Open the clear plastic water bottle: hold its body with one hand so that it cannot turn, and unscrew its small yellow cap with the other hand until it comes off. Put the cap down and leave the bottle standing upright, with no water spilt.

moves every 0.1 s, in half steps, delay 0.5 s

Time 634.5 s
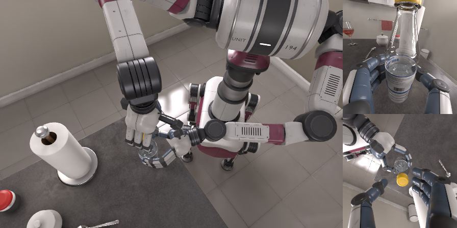C559 R487640324500600502454502411054t500463645i523535647m500535647r477535647e468571399 L484675324405517475474498597050t500536644i523469646m500468646r477467646e619657338

R491510501499614503500e530476496
R492510502499614503500e530476496
R493510504501606502500e533476497
R496508505501594502500e532480495
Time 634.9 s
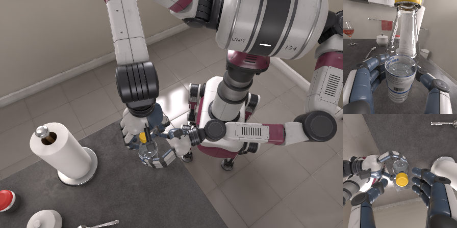C559 R486641323500600502403500477054t500463645i523535647m500535647r477535647e473566399 L484675324405517475474498597050t500536644i523469646m500468646r477467646e619657338

R498506504501574502500
R497504502501550502500
R498504501500528500500
R500502500500512500500
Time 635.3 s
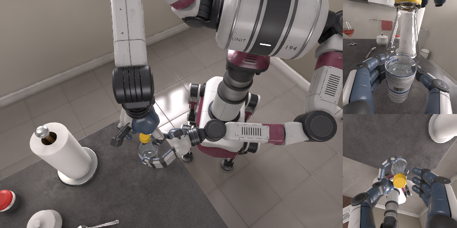C559 R484644323500600501419500558054t500463645i523535647m500535647r477535647e480561398 L484675324405517475474498597050t500536644i523469646m500468646r477467646e619657338

hold
hold
R496498498498504501500t500505500i500496500m500495500r500496500
R494496494496510500500t500512500i500488500m500488500r500488500
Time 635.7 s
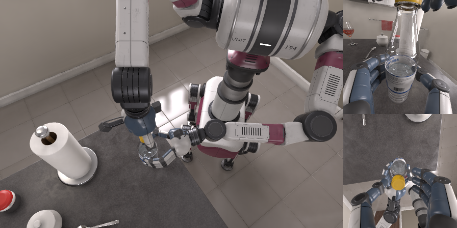C559 R483645324500600502456498590054t500463645i523535647m500535647r477535647e486557397 L484675324405517475474498597050t500536644i523469646m500468646r477467646e619657338

R496496493t500513500i500488500m500487500r500488500
Rt500513500i500488500m500487500r500487500
Rt500513500i500488500m500487500r500487500
Rt500513500i500488500m500488500r500487500
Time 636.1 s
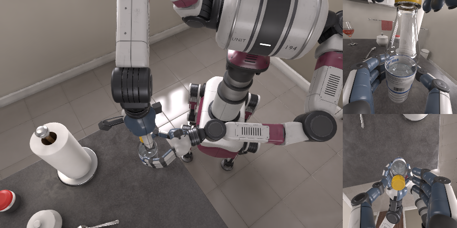C559 R483645324500600502459499591054t500463645i523535647m500535647r477535647e486557397 L484675324405517475474498597050t500536644i523469646m500468646r477467646e619657338

Rt500507497i500498499m500496498r500498499
Rt500519490i500495496m500488494r500494496
Rt500531482i500490494m500481491r500487493
Rt500533481i500487495m500478491r500484493
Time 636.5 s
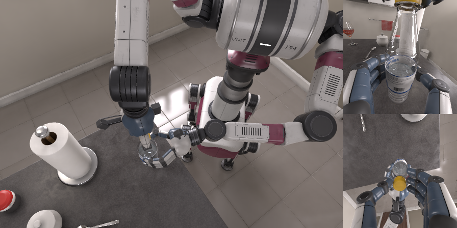C559 R482644323500600500463500593030t500475645i523524647m500523647r477523647e487557397 L484675324405517475474498597050t500536644i523469646m500468646r477467646e619657338

Rt500532481i500489496m500475490r500481492
Rt500531483i500494498
hold
hold
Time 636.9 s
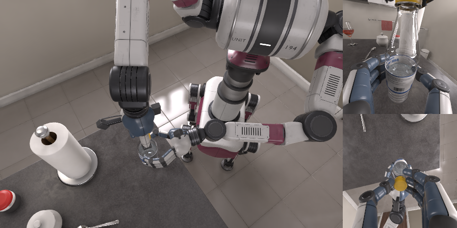C559 R482644323500600500463500593023t500479645i523515645m500520647r477517647e487557397 L484675324405517475474499597050t500536644i523469646m500468646r477467646e619657338

hold
hold
hold
hold
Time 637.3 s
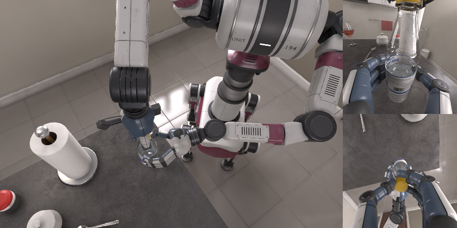C559 R482644323500600500463500593020t500483643i523502640m500521647r477518646e487557397 L484675324405517475474499597050t500536644i523470646m500468646r477467647e619657338

hold
R501498495500468500500
R504498488500432500500e473520498
R507498489500408500500e463526501
R509498492497400499500t500529484m500473488e464524506
R510498497497410499500e471518506
R506498499499430498500e477514505
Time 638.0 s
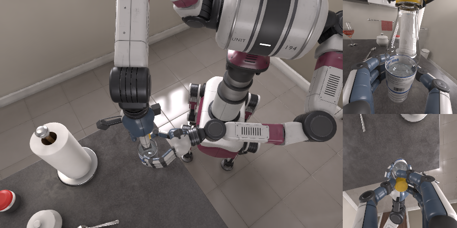C559 R482644323500600500463500593020t500483643i523502640m500521647r477518646e487557397 L484675324405517475474499597050t500536644i523470646m500468646r477467647e619657338

R504498500499462498500t500525487i500502501m500473489r500482493
Rt500528484i500501500m500472488r500480492
R502498499500498500500t500528485
Rt500523489i500502501m500474490r500483494
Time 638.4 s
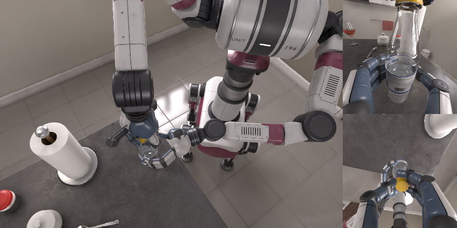C559 R484644321500600501416499555020t500484643i523502640m500522647r477517646e481561396 L484675323405517473473499596050t500536644i523470646m500468646r477468646e619658338

R500498500499496498500t500518492i500505502m500477491r500485495
R503498501499474498500t500520491i500504502m500476491
R504498502499446498500t500519491m500477491r500486495
R507498503500418500500e472522508
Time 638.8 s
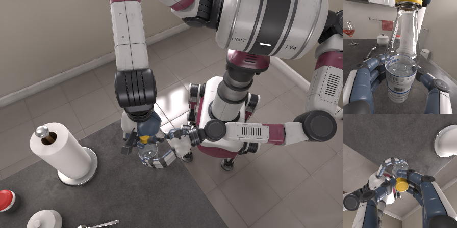C559 R485644321500600500403500525020t500484643i523502640m500522647r477518646e478563397 L484675323405517474474499596050t500536644i523470646m500468646r477468646e619657338

R506498506500398500500t500523489i500499500m500475490r500484494
R505498509500390500500t500526487i500497499m500474489r500482493
R505498509500388500500t500529484i500495498m500472488r500480492e472524508
R505498509502388499500e471528506
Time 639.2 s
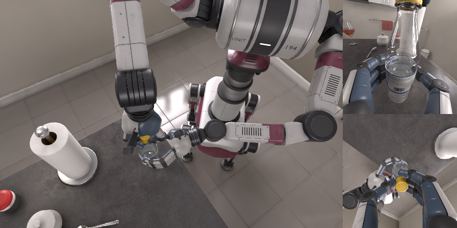C559 R485644321500600500401500517021t500483644i523506642m500522647r477518646e477563397 L484675323405517475474498597050t500536644i523470646m500468646r477468646e619657338

R502498508502388499500t500528485e474526507 Lm500519496
R501498509500388500500i500499500e476524507
R499498510500388500500e478524506
R498498508500390500500e480524505
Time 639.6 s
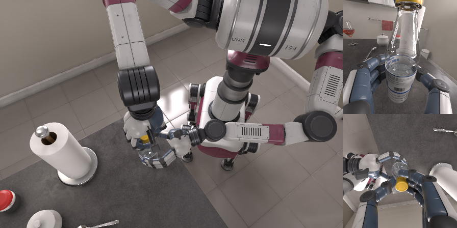C559 R486644322499600500409499458021t500483644i523506642m500522647r477518646e472568398 L484675323405517475474498597050t500536644i523470646m500468646r477468646e619657338

R495498508500390500500
R494498506503388501500
R492498507501388502500e485520502
R493498504500388500500e483524503
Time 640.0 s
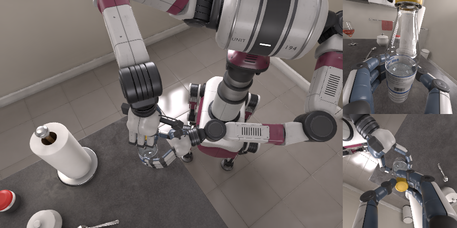C559 R487644324500600500472500404020t500484644i523502640m500522647r477518646e466573400 L484675324405517475474498597050t500536644i523470646m500468646r477468646e619657338

R490498503500388500500e486524499
R490498499501388502500t500527485m500471487e489522497
R491498496501388502500
R492498495501388502500
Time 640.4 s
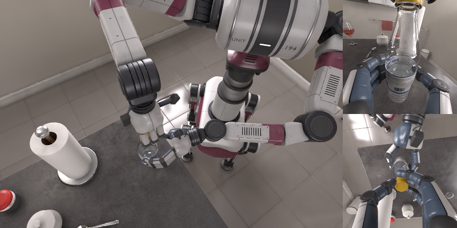C559 R486644326500600500561500421020t500484644i523502641m500522647r477518646e462578401 L484675324405517475474498597050t500536644i523470646m500468646r477468646e619657338

R494498494500392500500
R495496496500418500500
R496494498498446501500e496510498
R499494498498472501500
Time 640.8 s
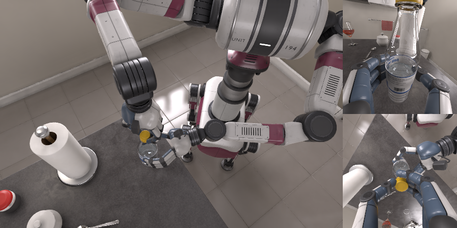C559 R484644326500600500600500492020t500484644i523502641m500522647r477518646e458583402 L484675324405517475474499597050t500536644i523470646m500469646r477468646e619657338

R500492500
R500494500t500525488i500501501m500472488r500481493
Rt500519492i500504502m500475490r500485495
Rt500517493i500505502m500476490r500486495
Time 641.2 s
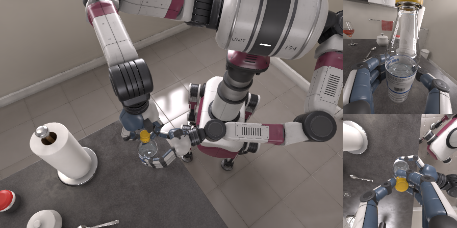C559 R482643325500600500578500563020t500484644i523502641m500522647r477518646e458586401 L484675324405517475474499597050t500536644i523470646m500468646r477468646e619657338

hold
R500498500t500519492 Lt500473493i500515497m500514498r500516496
R500484500 L500500500t500490498i500505499m500505499r500506499
R497472507 Lt500501500i500499500m500499500r500499500
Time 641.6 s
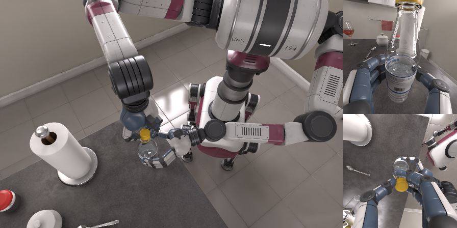C559 R482642325500600499570501572020t500484644i523502641m500522647r477518646e457586401 L484675324405517475474499597050t500536644i523470646m500468646r477468646e619657338

R485468530 Lt500502500i500498500m500498500r500498500
R471474557 Lt500502500i500497500m500497500r500497500
R459498583 Lt500502500i500497500m500497500r500497500
R453528596503500501500t500523489i500498499m500475489r500485494 L500498500t500511500i500486500m500487500r500487500
